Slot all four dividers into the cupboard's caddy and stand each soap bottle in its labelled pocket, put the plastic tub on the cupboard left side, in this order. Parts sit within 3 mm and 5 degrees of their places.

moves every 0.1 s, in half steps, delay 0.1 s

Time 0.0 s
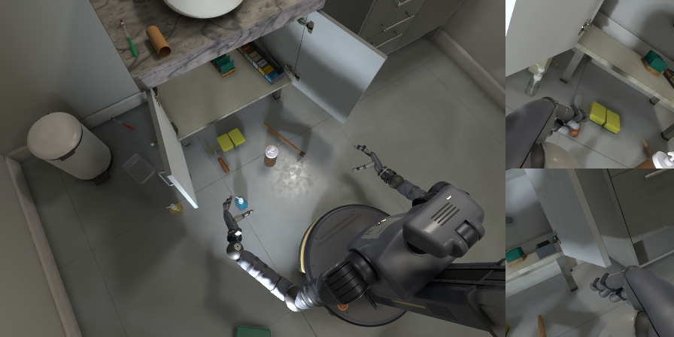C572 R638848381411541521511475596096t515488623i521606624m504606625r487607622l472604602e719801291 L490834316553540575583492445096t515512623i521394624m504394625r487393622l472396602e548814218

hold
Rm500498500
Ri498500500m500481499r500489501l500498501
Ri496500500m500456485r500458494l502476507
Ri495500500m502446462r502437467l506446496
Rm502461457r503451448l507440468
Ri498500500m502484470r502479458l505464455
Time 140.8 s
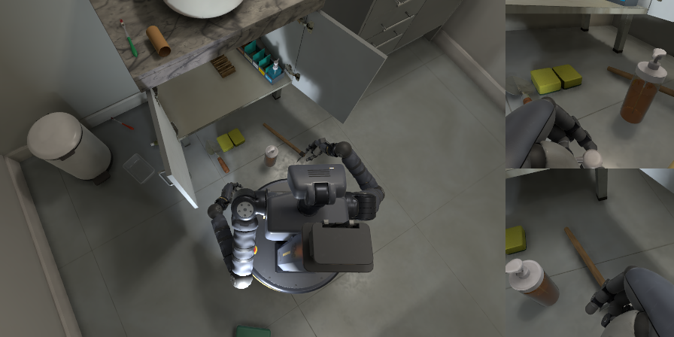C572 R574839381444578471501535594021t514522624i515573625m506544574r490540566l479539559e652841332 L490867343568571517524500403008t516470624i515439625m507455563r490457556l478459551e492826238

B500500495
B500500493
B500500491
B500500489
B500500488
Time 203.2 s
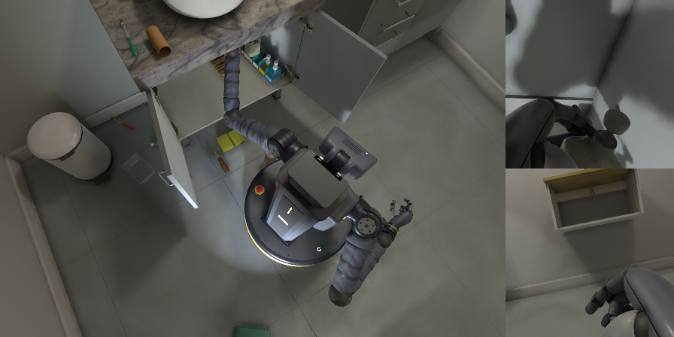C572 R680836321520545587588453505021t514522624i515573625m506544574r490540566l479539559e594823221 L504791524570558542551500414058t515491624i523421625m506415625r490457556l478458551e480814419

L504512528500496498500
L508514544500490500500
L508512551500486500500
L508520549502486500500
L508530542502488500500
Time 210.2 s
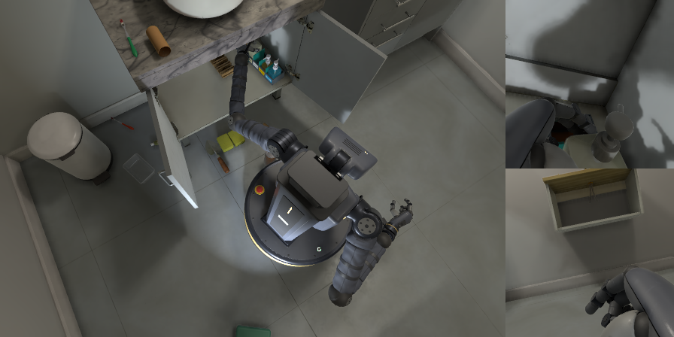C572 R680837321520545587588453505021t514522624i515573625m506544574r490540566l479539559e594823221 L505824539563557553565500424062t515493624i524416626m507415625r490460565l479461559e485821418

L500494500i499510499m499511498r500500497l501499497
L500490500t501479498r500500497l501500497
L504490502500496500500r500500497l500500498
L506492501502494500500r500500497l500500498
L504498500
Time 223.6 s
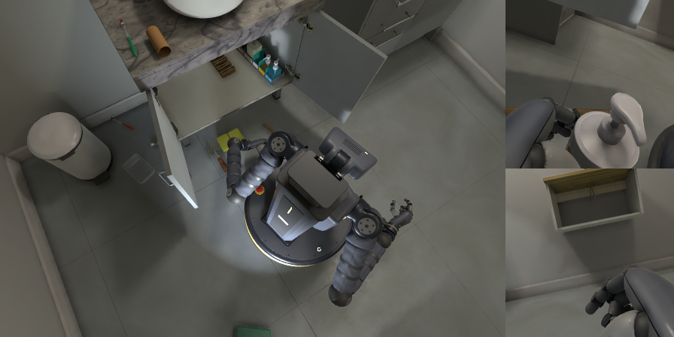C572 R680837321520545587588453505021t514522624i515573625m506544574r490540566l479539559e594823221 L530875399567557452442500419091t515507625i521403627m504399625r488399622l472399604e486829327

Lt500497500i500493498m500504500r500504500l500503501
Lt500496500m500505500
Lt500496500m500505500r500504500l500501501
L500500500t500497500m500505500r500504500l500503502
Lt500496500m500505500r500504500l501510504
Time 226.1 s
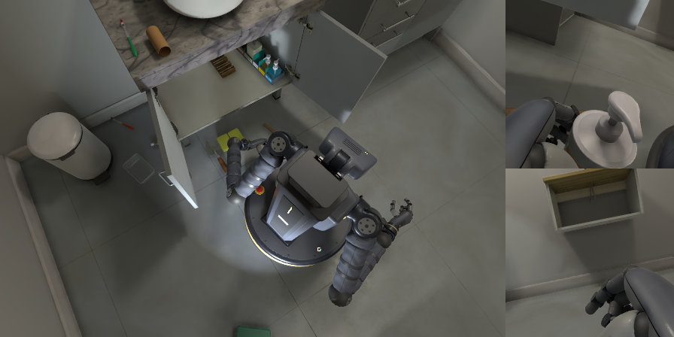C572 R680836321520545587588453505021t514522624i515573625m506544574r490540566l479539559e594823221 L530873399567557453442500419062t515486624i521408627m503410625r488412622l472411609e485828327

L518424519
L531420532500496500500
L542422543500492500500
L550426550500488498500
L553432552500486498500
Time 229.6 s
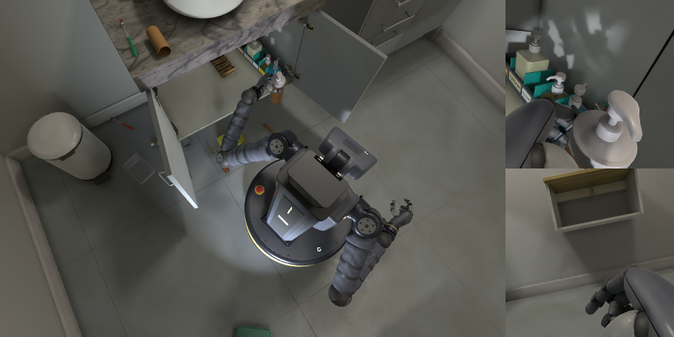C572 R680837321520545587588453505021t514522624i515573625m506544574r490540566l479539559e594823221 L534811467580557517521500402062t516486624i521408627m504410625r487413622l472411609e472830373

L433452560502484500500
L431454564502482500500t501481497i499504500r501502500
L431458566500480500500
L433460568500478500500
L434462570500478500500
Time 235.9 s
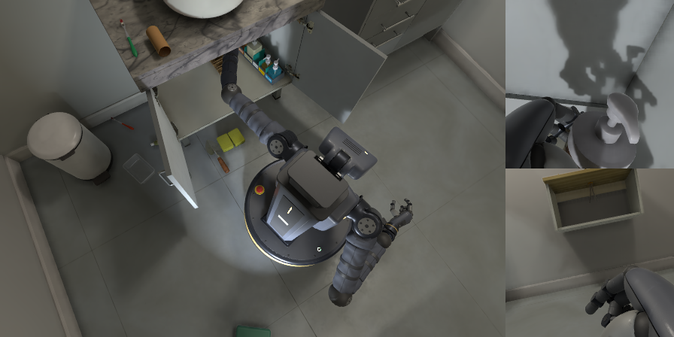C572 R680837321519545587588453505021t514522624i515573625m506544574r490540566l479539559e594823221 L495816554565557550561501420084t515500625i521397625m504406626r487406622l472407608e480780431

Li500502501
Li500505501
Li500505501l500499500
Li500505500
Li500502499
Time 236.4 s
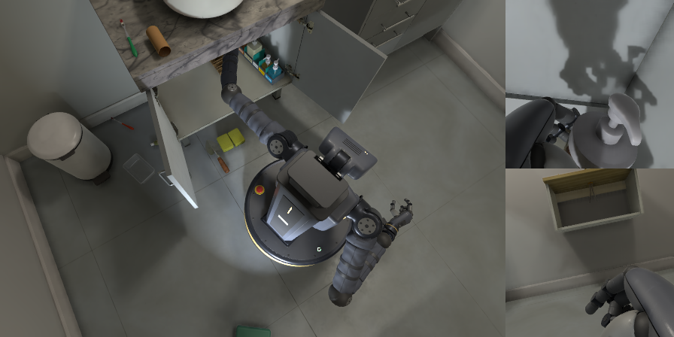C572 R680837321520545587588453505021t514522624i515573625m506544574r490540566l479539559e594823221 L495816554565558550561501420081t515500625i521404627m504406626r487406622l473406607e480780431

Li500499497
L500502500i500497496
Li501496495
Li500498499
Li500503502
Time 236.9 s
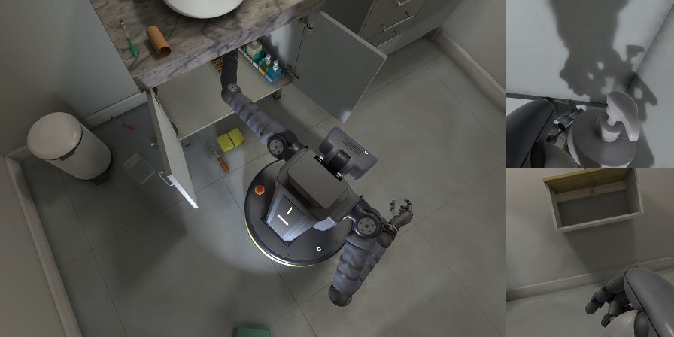C572 R680837321520545587588453505021t514522624i515573625m506544574r490540566l479539559e594823221 L495816554565557550561501420082t515500625i521401623m504406626r487406622l473406607e480780431

Li500505502
L496498494m499501499
L485492485
L474486478
L466480475498500500500
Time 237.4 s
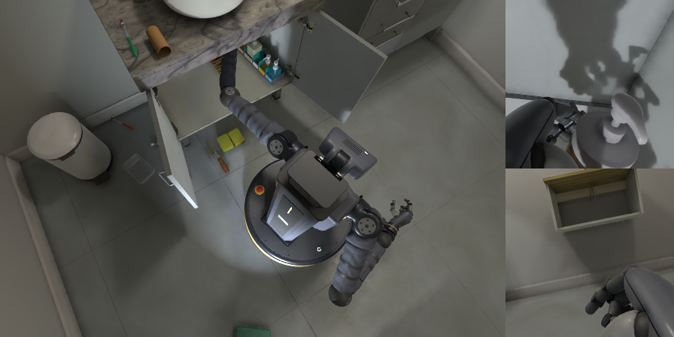C572 R680836321520545587588453505021t514522624i515573625m506544574r490540566l479539559e594823221 L492815551565558550561501421079t515500625i521405625m503407625r487406622l473406607e477785427

L461478471495500506500i500502501m501500501
L461476469489502515500
L459474469484500519500
L457474469484500519500i500500499
L462478473487500517500
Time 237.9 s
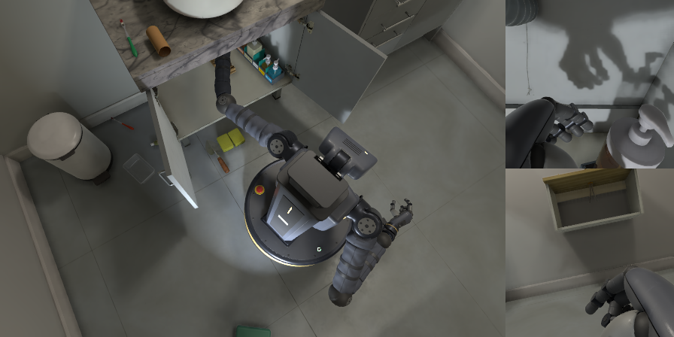C572 R680837321520545587588453505021t514522624i515573625m506544574r490540566l479539559e594823221 L482809544557569544561500420078t515500625i521407626m504407626r487406622l473406607e474789423

L476486480489500513500i500499500
L489492489493500509500
L498496496496500504500
L500500500
hold
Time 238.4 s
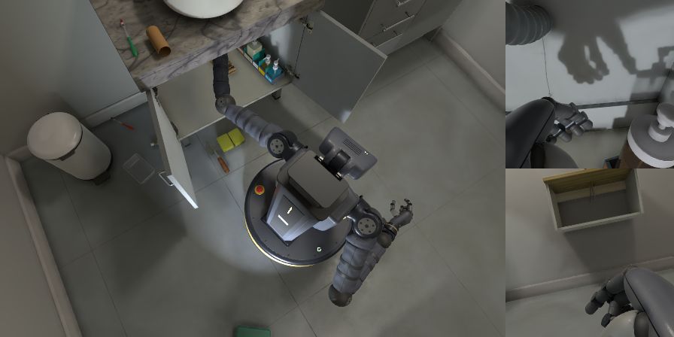C572 R680837321519545587588453505021t514522624i515573625m506544574r490540566l479539559e594823221 L477807540551577539561500421079t515500625i521406626m504407626r487406622l473406607e473788423

hold
L511506509503500494500t500503500i500497500m500497500r500497500l500496498
L522514522509502487500
L533522533514504481500
L540526541518506476500l499497499
L537524537516504479500
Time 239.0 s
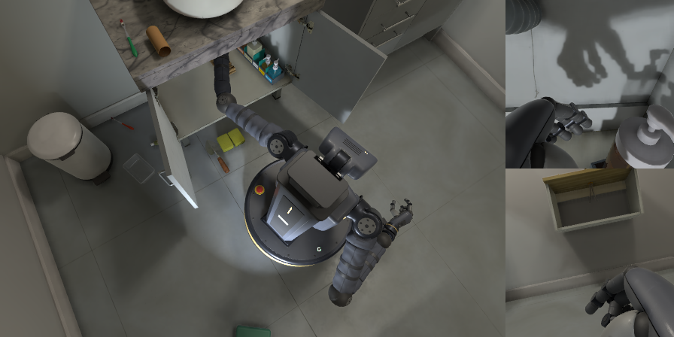C572 R680837321520545587588453505021t514522624i515573625m506544574r490540566l479539559e594823221 L483810545560567543559500419085t515503625i521403626m504404626r487404622l473405607e476787426

L529520530513502483500e516476521
L526516524e520472520
L526514522e524466522
L526508518502500498500e524456524
L519510514
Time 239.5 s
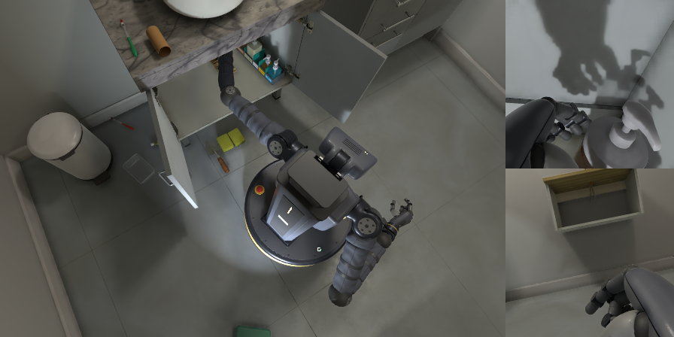C572 R680836321520545587588453505021t514522624i515573625m506544574r490540566l479539559e594823221 L491814553567557547557500418085t515503625i521403626m504404626r487404622l472403606e480781430

L511506511500498500500
hold
hold
hold
L504500496
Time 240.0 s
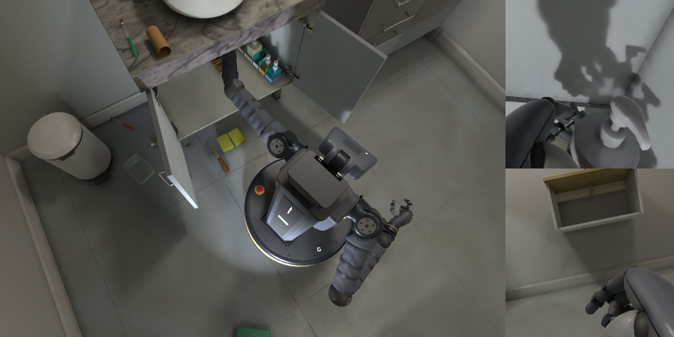C572 R680837321520545587588453505021t514522624i515573625m506544574r490540566l479539559e594823221 L493816555567557547558500418085t515503625i521403626m504404626r487404622l472403606e484775434

L507500493t500497500i500503500m500503500r501504500l500503501
L506500496t500496500i500504500m500504500l500504502
Li500504500m500504500r500504500l500502501
Lt500497500i500501500m500505500r500504500l500505502
Lt500497500i500499500m500499500r500504500l500504501
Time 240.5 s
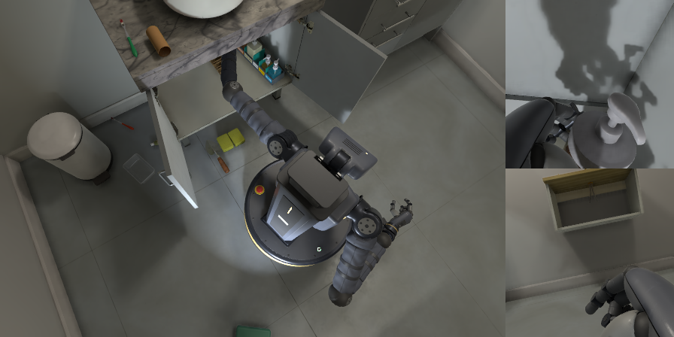C572 R680836321520545587588453505021t514522624i515573625m506544574r490540566l479539559e594823221 L494816554567557547558500418078t515499625i521407626m504407626r488408622l472406607e482777432

Lt500497500r500504500l500504501
Lt500497500r500505500l500506501
Lt500497500r500499500l500507500
Lt500497500r500499500
Lt500497500l500504500
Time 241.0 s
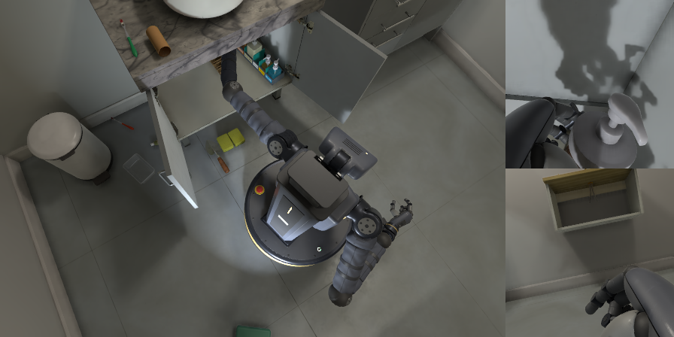C572 R680837321519545587588453505021t514522624i515573625m506544574r490540566l479539559e594823221 L494816554567557547558500418074t515495625i521406626m504406626r487410622l472417609e482777432

Lt500497500l500506500
Lt500497500l500506500
Lt500497500l500505500
Lt500497500l500506500
Lt500497500l500506500
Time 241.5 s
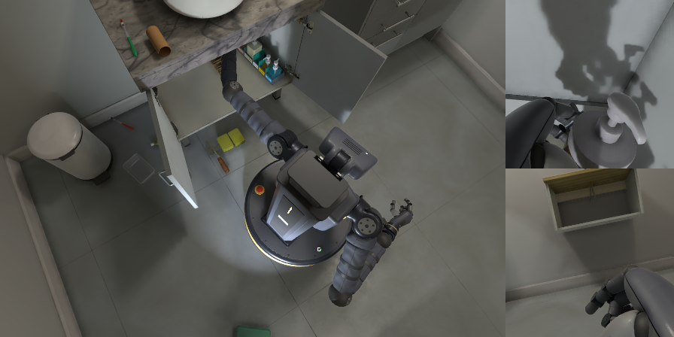C572 R680837321520545587588453505021t514522624i515573625m506544574r490540566l479539559e594823221 L494816554567557547558500418070t515490625i521405626m504406626r487410622l472424609e482777432

Lt500497500l500505500
Lt500498500i500501500l500492502
Lt501491499i500506501m500503500r500501500l500479499
Lt501483498i499510501m500505500r500502500
L500500500t501481498i499510501m500505500
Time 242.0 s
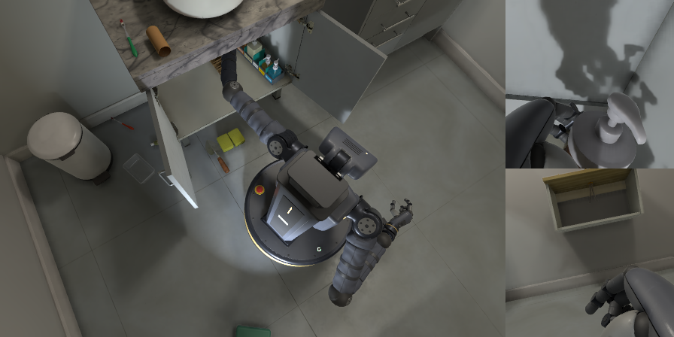C572 R680837321520545587588453505021t514522624i515573625m506544574r490540566l479539559e594823221 L494816554567557547558500418068t515489625i521407626m504406626r487410622l472418611e482777432

Lt501480497i499511500m500507499r500503500l501499500
L500494500i500511500l501502501
L500490500r500503500
L504490500
L508490501
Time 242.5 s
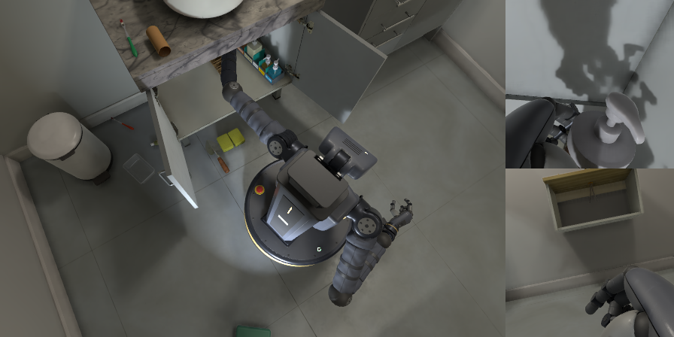C572 R680836321520545587588453505021t514522624i515573625m506544574r490540566l479539559e594823221 L494815554567558547558500418063t514486624i521409626m504408625r487411622l473411609e481779432

L506494501
L504500500
L500502500
L498504500t502486498i500507500m500504500
Lt500495500i500503500m500501500r500501500
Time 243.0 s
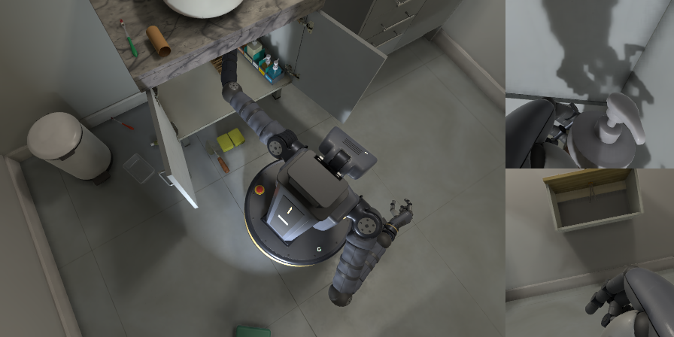C572 R680836321520545587588453505021t514522624i515573625m506544574r490540566l479539559e594823221 L495816554567557547558500418063t514486624i521409626m504408625r487411622l473411609e481778432

Lt499501500i500499500m500499500r500499500l500499500
Lt499502500i500498500m500498500r500497500l500498499
Lt499502500i500497500m500497500r500496500l500496499
L500502500t500503500i500496500m500496500r500495500l500495498
Lt500512500i500494500m500494500r500496500l499493498
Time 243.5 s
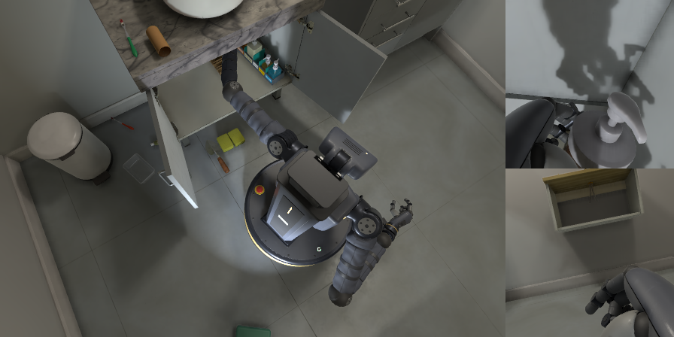C572 R680837321520545587588453505021t514522624i515573625m506544574r490540566l479539559e594823221 L495816554567557547558500418069t514489625i521406625m504405625r487408622l473411609e482777432

Lt501511500i500496500m500498500r500498500
Li500501500m500502500
Li500505500m500505500
Li500505500
hold
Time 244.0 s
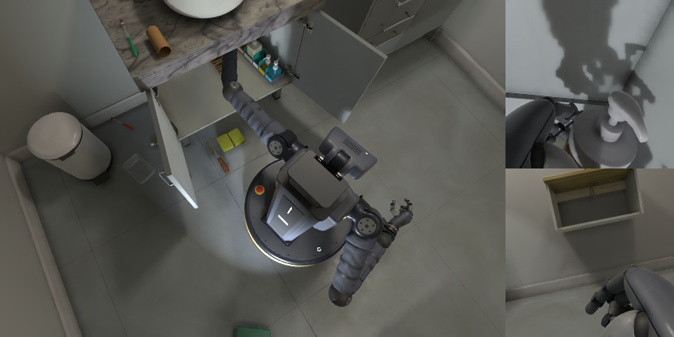C572 R680837321520545587588453505021t514522624i515573625m506544574r490540566l479539559e594823221 L495816554567557547558500418082t515501625i521403625m504404625r487405622l472405607e482777432

Lt500502500i500498500m500498500r500498500l500498499
L496500502
L495500506
L497500506
hold
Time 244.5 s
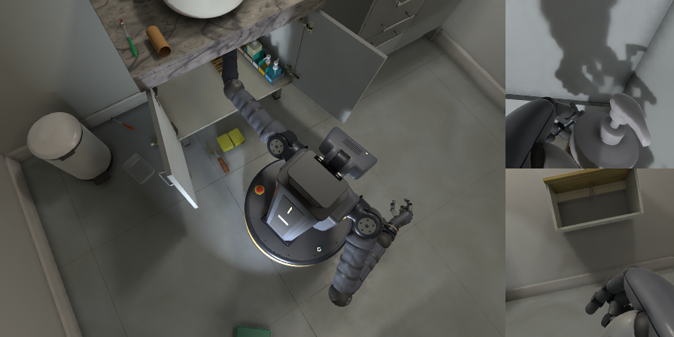C572 R680837321519545587588453505021t514522624i515573625m506544574r490540566l479539559e594823221 L495816555567557547558500418085t515503625i521403625m504403625r487403622l472403606e483775433

hold
hold
L492494495
L487492489
L487492487
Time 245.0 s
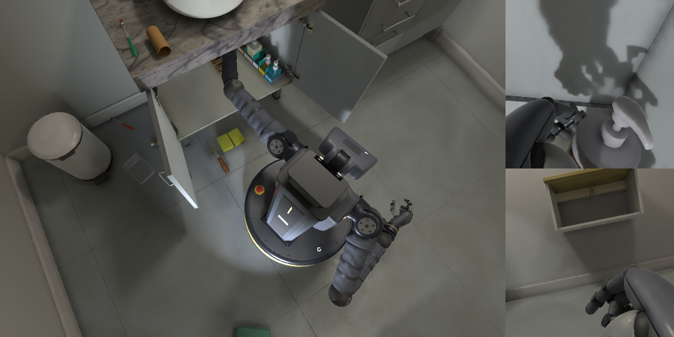C572 R680837321520545587588453505021t514522624i515573625m506544574r490540566l479539559e594823221 L493815554567557547558500418085t515503625i521403625m504403625r487403622l472403606e483776433

L481492484
L470486478
L463482471500498502500e475550470
L461478465498492502500e473546462
L475482462498488502500
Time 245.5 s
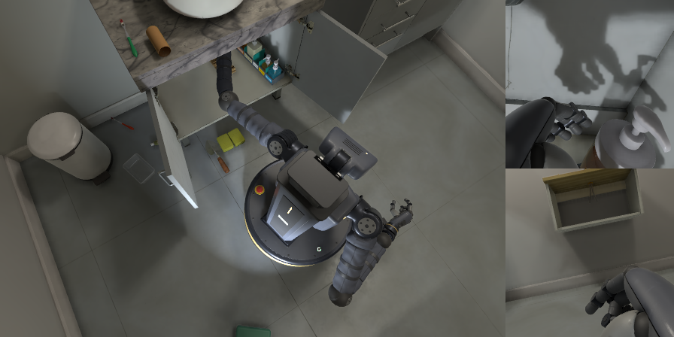C572 R680836321520545587588453505021t514522624i515573625m506544574r490540566l479539559e594823221 L486812548566557548559500419085t515503625i521403625m504403625r487403622l472403606e476788426

L496488458500486504500
L511502443502480502500
L517516420504476498500
L531518411504472496500
L549514418502468496500
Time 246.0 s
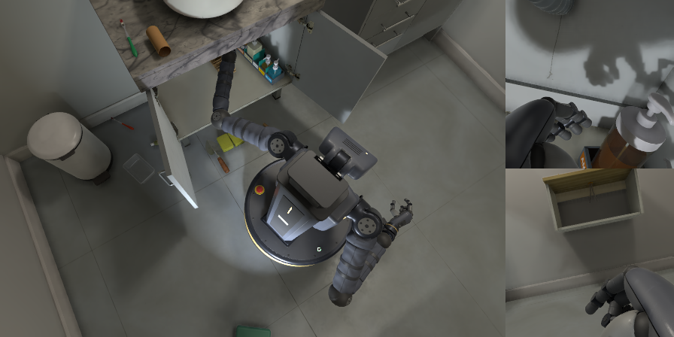C572 R680836321519545587588453505021t514522624i515573625m506544574r490540566l479539559e594823221 L486812532555557560573501432085t515503625i521403625m504403625r487403622l472403606e467800410

L551506440500470498500
L541504464498478500500
L527502484498488500500
L512502495498496500500
hold
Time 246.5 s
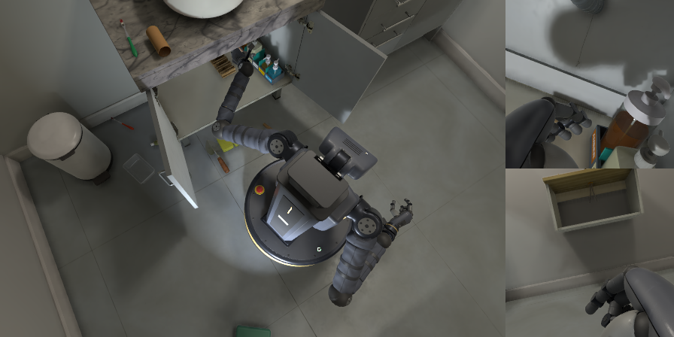C572 R680837321519545587588453505021t514522624i515573625m506544574r490540566l479539559e594823221 L495813521542557571586500449085t515503625i521403625m504403625r487403622l472403606e467811402

hold
Ll500501500
Lt501501500m500501500
Lt500503500i498497500m500516496r500508500l500502501
Lt500506499i496494499m501537483r501531492l501517504
Lt500507499i495493499m502546462r502554465l506549492
Lt500506499i496495499m502533459r503544449l507555465
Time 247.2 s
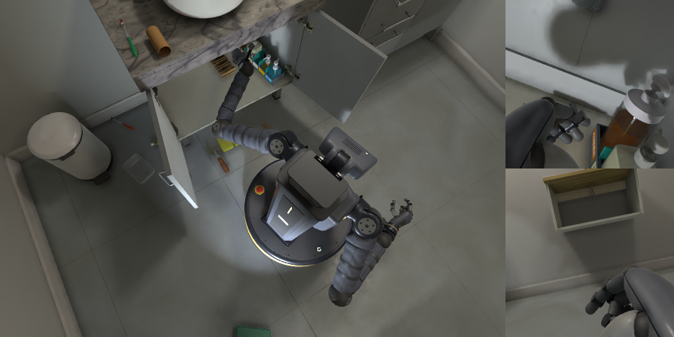C572 R680837321520545587588453505021t514522624i515573625m506544574r490540566l479539559e594823221 L496813521542557570586500449080t515506624i519399625m504424619r487417620l472409608e467811403

Lr502520457l505534454
Lr501503483l500507467
Lm500501494
Lr500500498l501500497
Lr500499496l501500497
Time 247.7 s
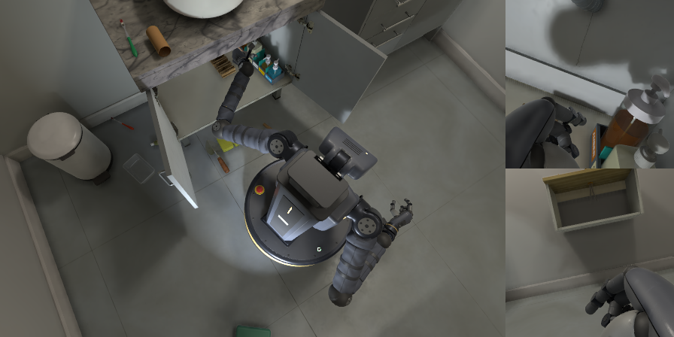C572 R680837321520545587588453505021t514522624i515573625m506544574r490540566l479539559e594823221 L496813521542557570586500449071t515512623i515396624m506457577r490461570l478461563e467811403

Lr500500498l501500498
Lr500500499
L499500494500502498500t500488501i500507501l500500499e494494495
L499500484497508492500t500484501i500512501e491498483
L497506468493514487500t500486500i500511500
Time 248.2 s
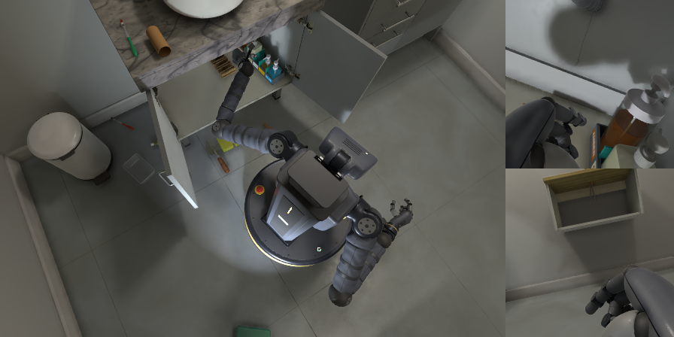C572 R680837321520545587588453505021t514522624i515573625m506544574r490540566l479539559e594823221 L496813520543557570586500448066t515509624i515399625m506457575r490460567l479461560e467810402

L500510450491522483500t500488500i500507499
L503514436493530483500t500486500i500509499
L510516423495534484500t500486500i500512500e492528428
L517522414497534488500t500495500i500512500e504542425
L527526409503536492500t500498500i500505500
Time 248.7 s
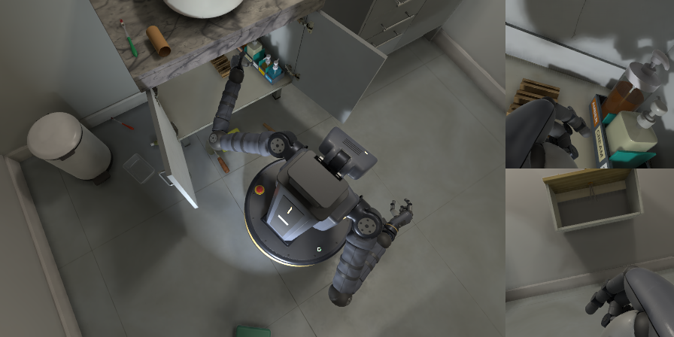C572 R680836321519545587588453505021t514522624i515573625m506544574r490540566l479539559e594823221 L497816505565554554571484431033t515485624i515417625m506457575r490460566l479461560e464815388

L534530407508534497500t500499500i500505500
L540532406510530503500t500498500
L546534408513526507500t501500500i500502500e531546415
L551538409515522511500t501493499i501508499m500500498r500499498l500499499e543550414
L553540411515518511500t500498500i500502500m500499500r500499500e544536408
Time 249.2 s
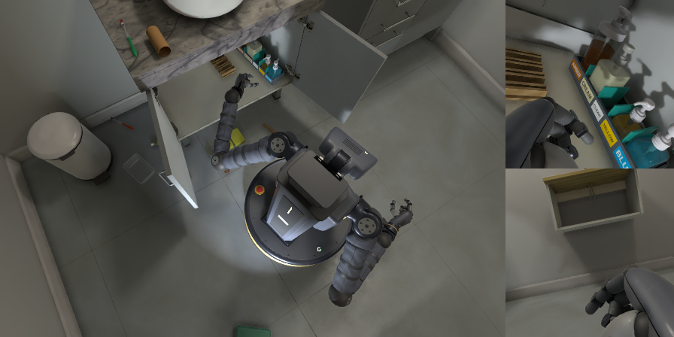C572 R680837321519545587588453505021t514522624i515573625m506544574r490540566l479539559e594823221 L509825476578551537547492412026t515482624i515426625m506457574r490460566l479461560e471828360

L551542411517514511500t500491499i500509499m500500498r500500499l500500499e544522402
L545550414515510511500t499502500i499497500m500500501r500500501l500500501e549514395
L533560417513506507500e555504395
L518572424508504503500t500504501e554494401
L497584436504500498500e531474417
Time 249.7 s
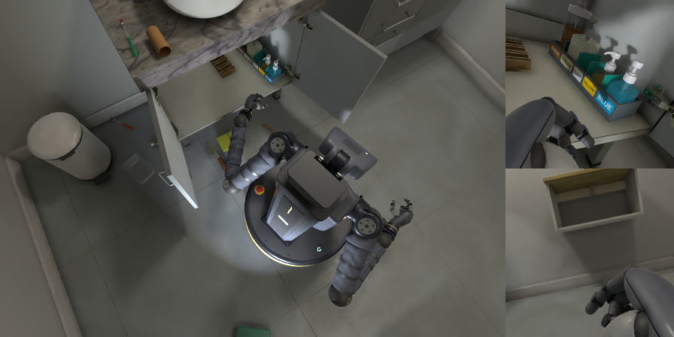C572 R680837321519545587588453505021t514522624i515573625m506544574r490540566l479539559e594823221 L520839453577552537539508408022t515479624i515427625m506457574r490460566l478461560e485832332

L476592452499494492500e503460444
L457596467491490485500e488466473
L448590482484488479500e496492494
L447576494480488476500e505510508
L452562500478488472500e500514518
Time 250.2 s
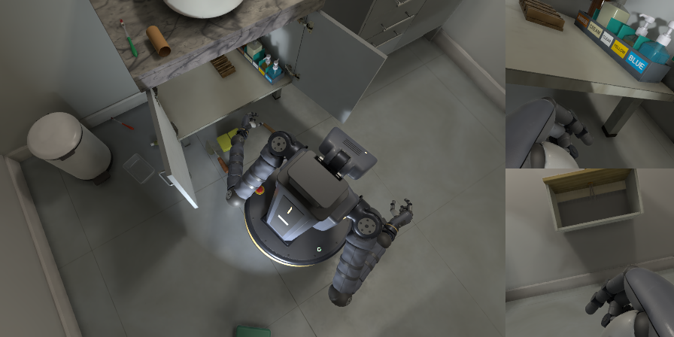C572 R680836321520545587588453505021t514522624i515573625m506544574r490540566l479539559e594823221 L512861443579546540545499411024t515480625i515427625m506457574r490459566l478461560e486826324

L456550504478490472500e490508521
L466538505480492476500
L476526504482492481500
L484516503489494489500
L492508503496498496500
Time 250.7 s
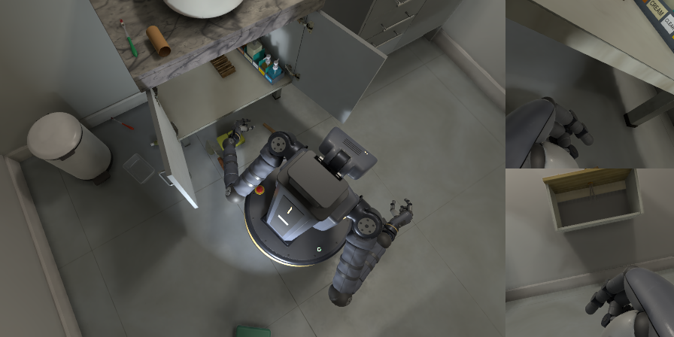C572 R680836321519545587588453505021t514522624i515573625m506544574r490540566l479539559e594823221 L502873444585534540549471418024t515480625i515427625m506457574r490459566l478461560e484828329

hold
hold
B500500499
B499500495
B498500486
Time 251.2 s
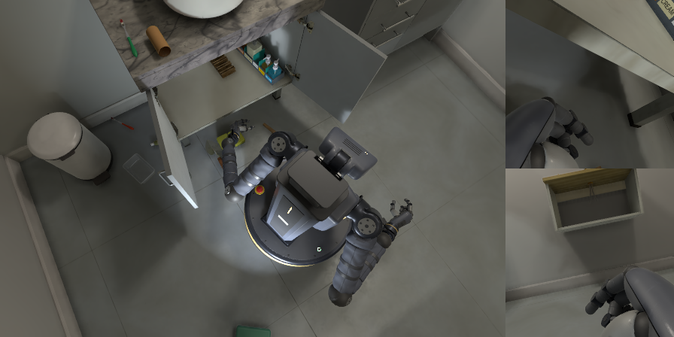C572 R680837321520545587588453505021t514522624i515573625m506544574r490540566l479539559e594823221 L501874444586533540550469419024t515480625i515427625m506457574r490459566l478461560e483828330

B497500475
L502500500 B495500464
R500500498 B494500455
B493500447
L502500500 B492500440
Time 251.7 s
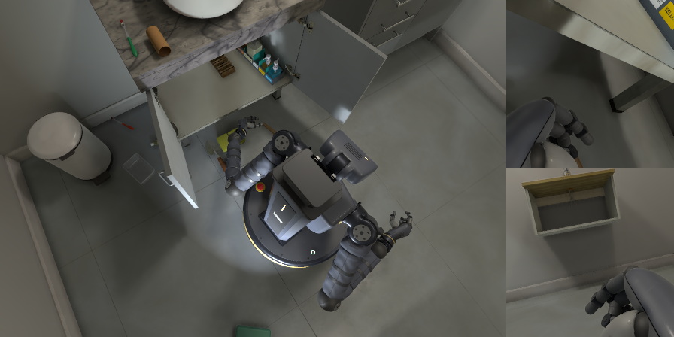C572 R677837304530545584588453494021t514522624i515573625m506544574r490540566l479539559e582823217 L516874449590533529539469413024t515480625i515427625m506457574r490459566l478461560e484828336

B491501433
B490501428
R500500498 B489501425
B489501423
B489501421
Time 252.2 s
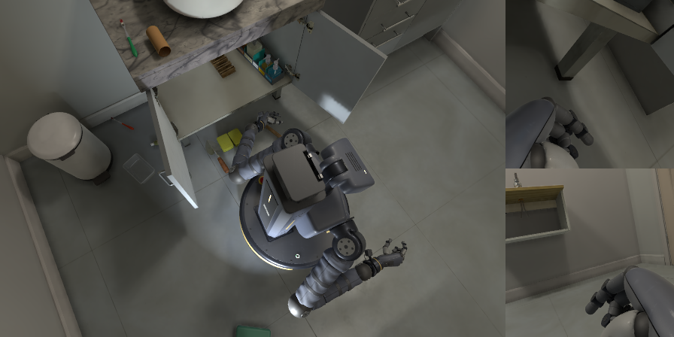C572 R666837271551545573583453471021t514522624i515573625m506544574r490540566l479539559e552822212 L549874453594533504515469406024t515480625i515427625m506457574r490459566l478461560e487828352

B489501422
B490501424
B490501428
B491501433
B492501439
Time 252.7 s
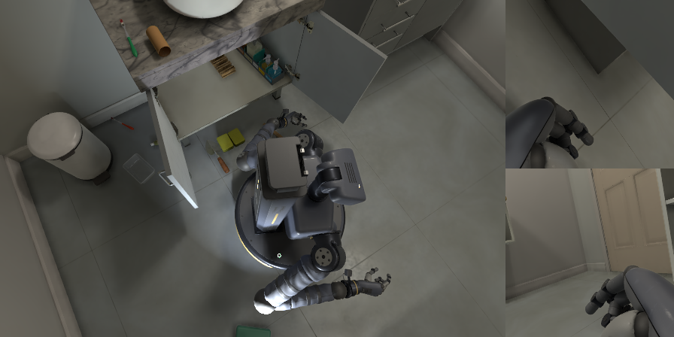C572 R644837239570545555571453448021t514522624i515573625m506544574r490540566l479539559e517822215 L584874447591533477487469406024t515480625i515427625m506457574r490459566l478461560e496828369

B493501446
B493501455
R502500502 B495500464
B497500474
L498500502 B498500484
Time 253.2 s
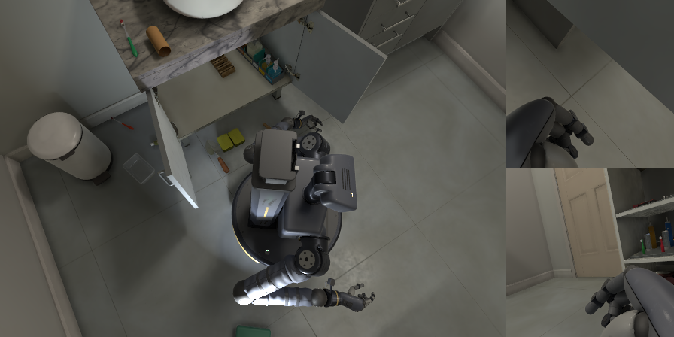C572 R625837223579545541560453436021t514522624i515573625m506544574r490540566l479539559e494823225 L605874439586533460470469410024t515480625i515427625m506457574r490459566l478461560e506828379

R500500502
B504500505
B512500516
B521501526
R502500500 L498500500 B528501534
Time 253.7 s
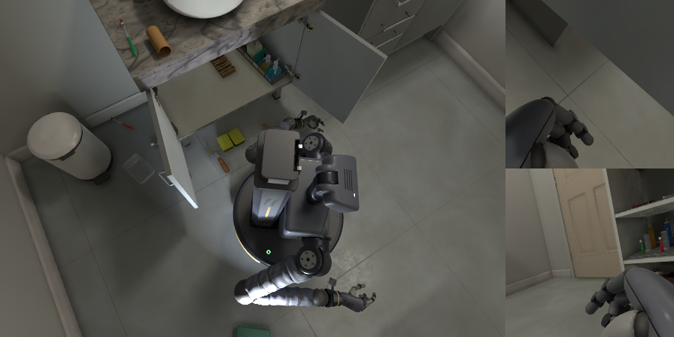C572 R633836226578545544562453438021t514522624i515573625m506544574r490540566l479539559e501823223 L605874440587533463473469409024t515480625i515427625m506457574r490459566l478461560e508828377

B534501541
L498500500 B541502549
L498500500 B547503559
R502500502 B552503565
B555504569
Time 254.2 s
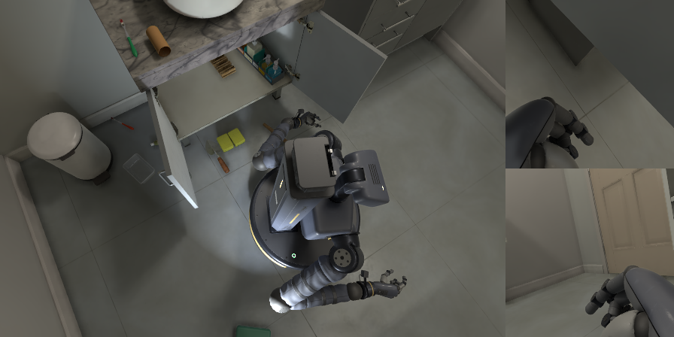C572 R667837242569545557573453450021t514522624i515573625m506544574r490540566l479539559e533823216 L601874448592533479490469406024t515480625i515427625m506457574r490459566l478461560e515828370

B558504573
L498500500 B561504576
B563505577
B563505580
B561505577
